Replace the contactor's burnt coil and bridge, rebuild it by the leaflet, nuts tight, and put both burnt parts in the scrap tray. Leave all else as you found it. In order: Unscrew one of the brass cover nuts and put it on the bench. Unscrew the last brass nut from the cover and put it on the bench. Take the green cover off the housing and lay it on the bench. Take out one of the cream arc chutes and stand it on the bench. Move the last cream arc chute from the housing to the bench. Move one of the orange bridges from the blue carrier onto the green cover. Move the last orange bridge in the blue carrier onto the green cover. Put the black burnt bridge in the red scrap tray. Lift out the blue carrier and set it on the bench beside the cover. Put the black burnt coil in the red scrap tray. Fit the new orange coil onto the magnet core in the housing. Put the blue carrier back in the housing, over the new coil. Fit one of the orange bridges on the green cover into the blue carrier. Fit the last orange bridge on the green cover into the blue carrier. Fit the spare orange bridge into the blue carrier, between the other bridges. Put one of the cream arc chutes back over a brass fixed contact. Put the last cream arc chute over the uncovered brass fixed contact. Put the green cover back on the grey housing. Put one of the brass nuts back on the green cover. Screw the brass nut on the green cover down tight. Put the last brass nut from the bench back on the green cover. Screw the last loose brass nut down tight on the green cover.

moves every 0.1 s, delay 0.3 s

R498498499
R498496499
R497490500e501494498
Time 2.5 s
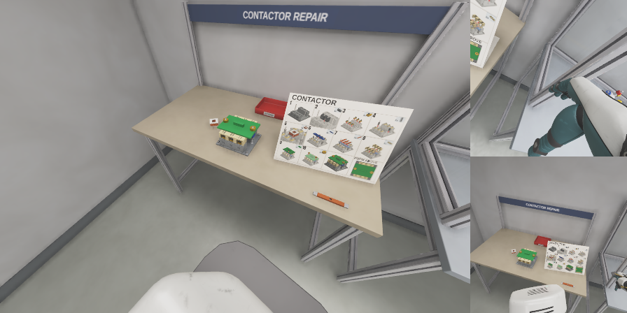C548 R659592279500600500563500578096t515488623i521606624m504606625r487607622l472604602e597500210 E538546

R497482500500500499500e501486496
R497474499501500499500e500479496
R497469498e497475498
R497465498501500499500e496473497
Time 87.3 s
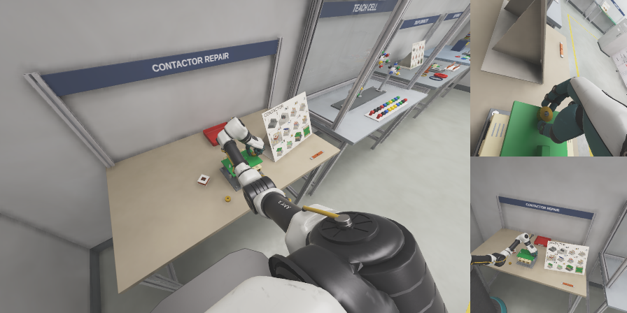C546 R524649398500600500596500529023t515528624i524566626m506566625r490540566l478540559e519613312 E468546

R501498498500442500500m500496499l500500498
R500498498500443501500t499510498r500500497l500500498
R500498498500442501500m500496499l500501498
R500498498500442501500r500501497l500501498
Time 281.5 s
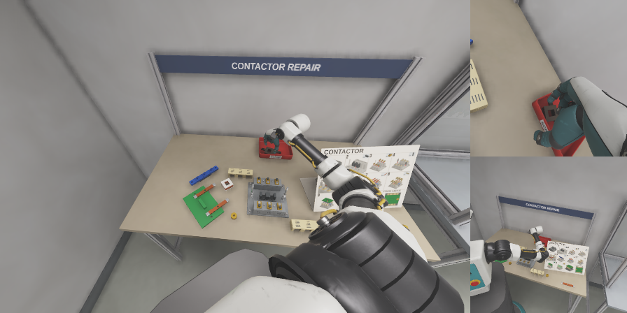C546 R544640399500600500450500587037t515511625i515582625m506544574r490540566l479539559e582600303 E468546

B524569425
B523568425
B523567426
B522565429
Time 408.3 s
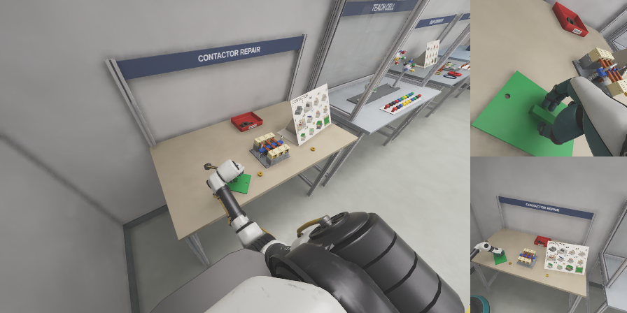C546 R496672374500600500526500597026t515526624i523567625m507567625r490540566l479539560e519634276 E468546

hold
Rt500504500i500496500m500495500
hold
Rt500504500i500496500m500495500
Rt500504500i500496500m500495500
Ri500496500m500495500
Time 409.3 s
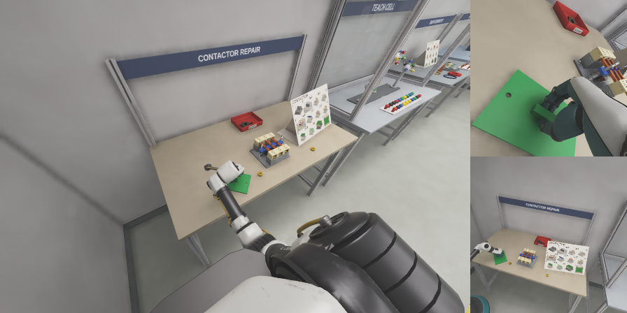C546 R496673374500600501526499597013t515531624i523560625m507559626r490540566l479539560e519634276 E468546

Rt502518494i499494497m500491496
R500496499i499493498r500500497l501501497
R500491499t501516495r500500497l501500498
R499484499l500500498
R499478500r500500497l500500498
R499471499l500500498
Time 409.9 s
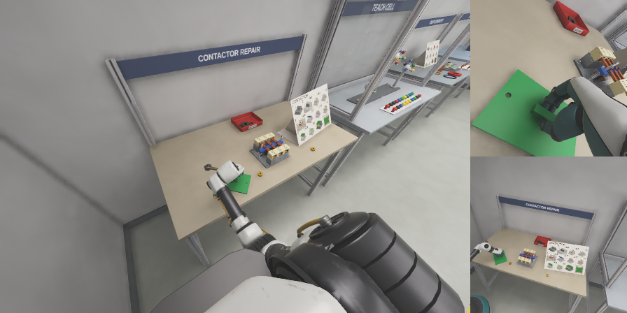C546 R496673374500600500526500597011t515533624i524559625m507559625r490540563l479539557e519634275 E468546

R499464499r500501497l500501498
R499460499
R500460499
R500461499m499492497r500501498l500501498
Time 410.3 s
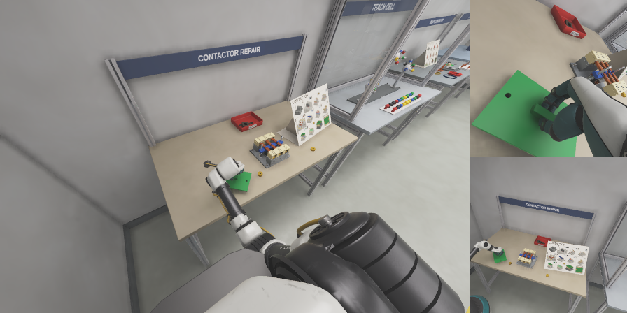C546 R496666374500600500526500597011t515533624i524559625m507559625r490540560l479540554e519633276 E468546

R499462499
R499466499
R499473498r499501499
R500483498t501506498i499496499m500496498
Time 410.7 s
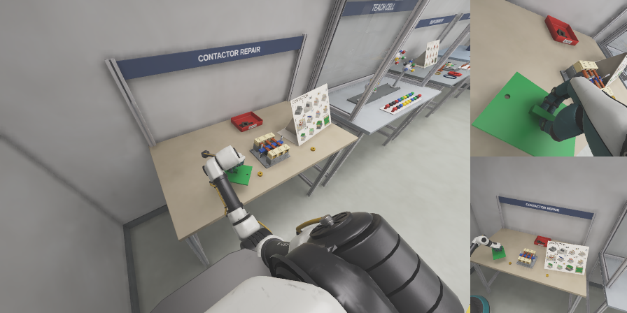C546 R496651374500600501526499597011t515533624i524559625m507559625r490541557l479541552e516632280 E468546

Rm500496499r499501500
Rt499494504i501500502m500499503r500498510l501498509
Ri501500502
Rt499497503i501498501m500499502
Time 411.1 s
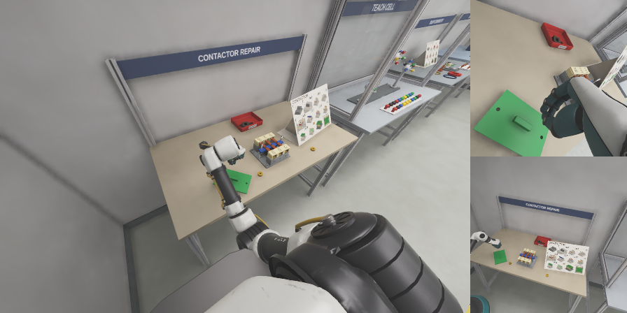C546 R496640374500600501526499597000t516544620i523554624m506552623r490542556l478541551e514630283 E468546

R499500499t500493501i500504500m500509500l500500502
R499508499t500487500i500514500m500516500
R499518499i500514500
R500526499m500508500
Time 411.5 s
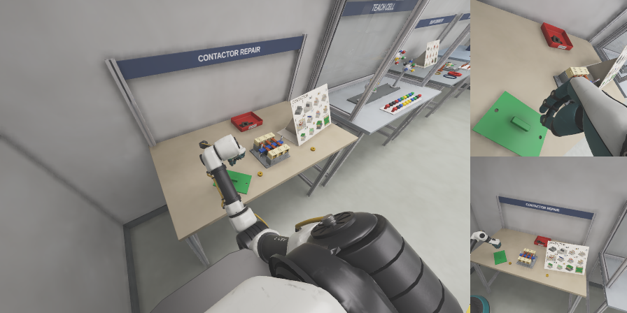C546 R496640374500600500526500597000t515539624i524554626m506551626r490540565l479539559e514630284 E468546

R500529499
R500531498
R499531498500500500500
R499527499
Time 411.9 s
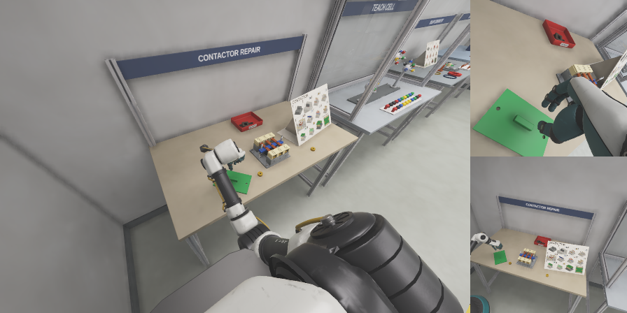C546 R496646374500600500526500597025t515527624i524567626m506567626r490540566l479539560e515631281 E468546

R499520499
R500510499
R500503499
hold
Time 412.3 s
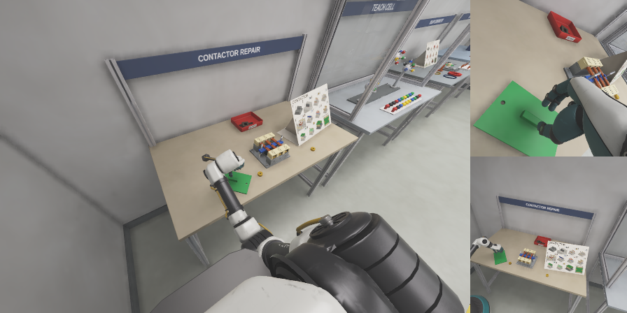C546 R496659374500600500526500597026t515526624i524567626m506567626r490540566l479539560e517633278 E468546

hold
hold
R500507499500502500500
R501516500500504500500
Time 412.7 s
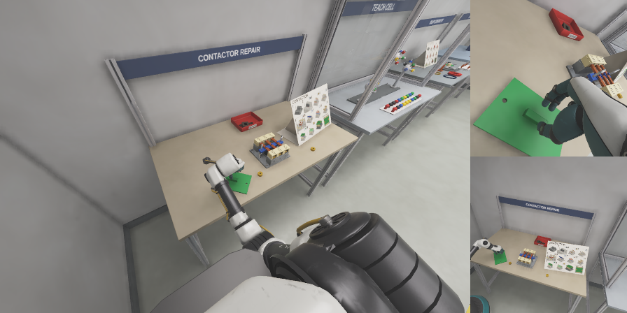C546 R496662374500600500526500597026t515526624i524567626m506567626r490540566l479539560e518633277 E468546

R501521500500504500500
R500518500
R499514499
R499510499
hold
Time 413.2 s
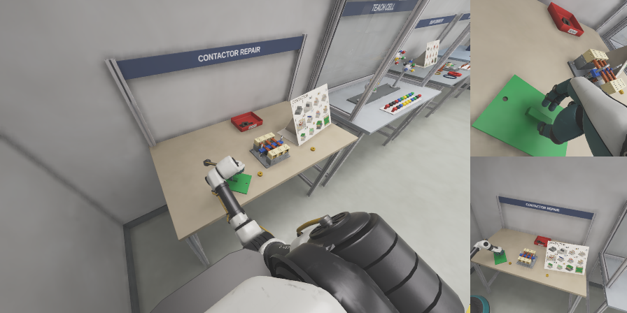C546 R496668374500600500529500596026t515526624i524567626m506567626r490540566l479539560e518633277 E468546

hold
R500498499
hold
hold
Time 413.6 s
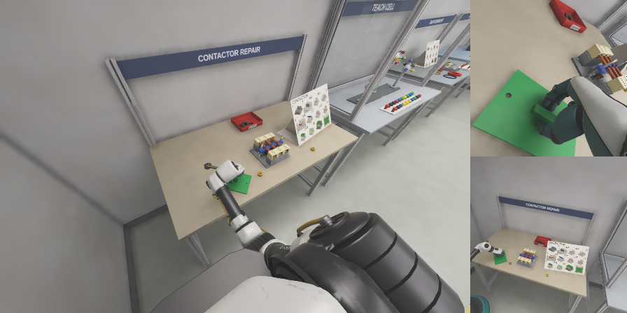C546 R496673374500600500530500595026t515526624i524567626m506567626r490540566l479539560e519633276 E468546

Rt500506500i500494500m500495500
hold
Ri500494500m500494500
Rt500504500i500494500m500494500
Rt500499500i500494500m500494500
Rt500501500i500498500m500499500
